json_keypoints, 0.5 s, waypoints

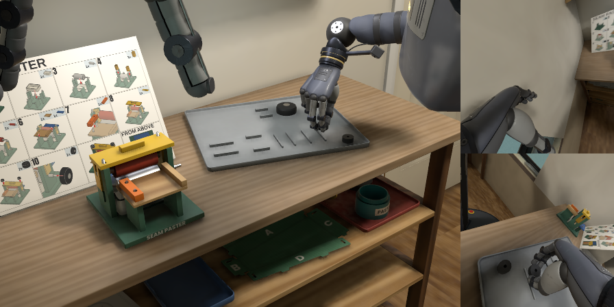R 218 -449 48, 0 0 -100, 49 87 0, 20, tips 15 28 125, 23 63 126, 6 64 126, -10 40 60, -21 39 55. L 397 464 515, 0 0 -100, -100 0 0, 96, tips 15 12 123, 21 -106 124, 4 -106 125, -13 -107 122, -28 -104 102. Base. Camera 282 738 619, 12 -87 -48, -99 -12 -4
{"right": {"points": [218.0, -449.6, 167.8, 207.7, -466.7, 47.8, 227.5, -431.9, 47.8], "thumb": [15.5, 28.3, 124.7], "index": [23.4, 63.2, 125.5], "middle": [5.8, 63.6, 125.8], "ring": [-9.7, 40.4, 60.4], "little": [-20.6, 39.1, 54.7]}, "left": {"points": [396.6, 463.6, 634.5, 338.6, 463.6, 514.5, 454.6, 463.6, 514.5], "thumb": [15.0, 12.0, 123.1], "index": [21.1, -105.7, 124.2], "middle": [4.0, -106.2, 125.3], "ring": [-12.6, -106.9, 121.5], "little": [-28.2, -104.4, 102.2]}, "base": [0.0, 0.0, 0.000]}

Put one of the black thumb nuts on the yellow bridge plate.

{"right": {"points": [304.9, -375.5, 202.1, 299.5, -386.2, 82.0, 310.4, -363.3, 82.1], "thumb": [16.1, 38.6, 122.5], "index": [22.8, 59.7, 124.5], "middle": [5.7, 57.1, 123.3], "ring": [-9.7, 40.9, 57.8], "little": [-20.8, 39.7, 52.4]}, "left": {"points": [397.0, 463.7, 634.4, 339.0, 463.7, 514.4, 455.0, 463.7, 514.4]}, "base": [-0.2, 0.0, 0.000]}
